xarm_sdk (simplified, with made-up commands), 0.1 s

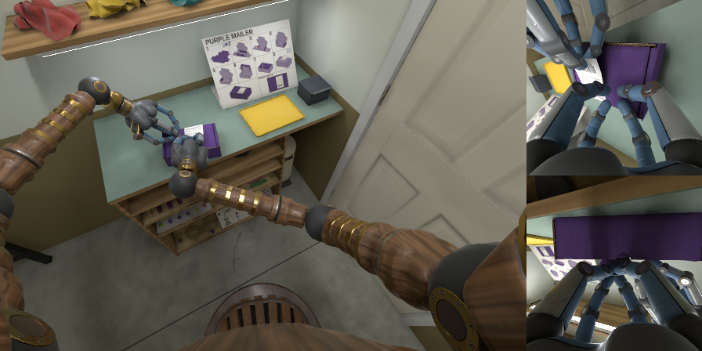R 733 184 956, 93 3 -38, 24 72 65, 1, tips 0 -12 178, 14 -1 177, 1 9 177, -11 -1 177. L 790 266 950, 7 -57 -82, -77 48 -41, 24, tips 0 22 178, 22 0 179, 0 -22 179, -21 1 179. Base. Head -7 57. Camera 104 -7 1645, 53 -7 -84, -13 -99 0
right.set_servo_cartesian([733.0, 183.9, 956.5, 120.1, 41.1, 112.7])
right.set_gripper_position(4)
right.move_thumb(0.0, -12.0, 178.1)
right.move_index(14.1, -1.0, 177.4)
right.move_middle(1.1, 8.6, 177.2)
right.move_ring(-10.6, -0.7, 176.5)
left.set_servo_cartesian([790.2, 266.2, 949.8, -153.4, -24.0, -133.4])
left.set_gripper_position(105)
left.move_thumb(0.0, 21.5, 178.2)
left.move_index(22.5, 0.0, 179.0)
left.move_middle(0.0, -22.1, 178.7)
left.move_ring(-21.5, 0.6, 178.5)
base.move(0.0, 0.0, 0.0)
head.move(-7.3, 57.2)

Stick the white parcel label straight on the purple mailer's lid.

right.set_servo_cartesian([734.9, 183.7, 961.4, 120.2, 41.1, 112.3])
right.set_gripper_position(0)
right.move_thumb(-2.0, -4.9, 174.0)
right.move_index(11.0, 2.8, 176.0)
right.move_middle(0.1, -5.4, 168.2)
right.move_ring(-2.2, -0.4, 171.6)
left.set_servo_cartesian([789.4, 265.9, 941.0, -153.7, -24.1, -133.4])
left.set_gripper_position(170)
left.move_thumb(0.0, 36.6, 184.2)
left.move_middle(0.0, -22.7, 178.8)
left.move_ring(-37.5, -0.3, 184.5)
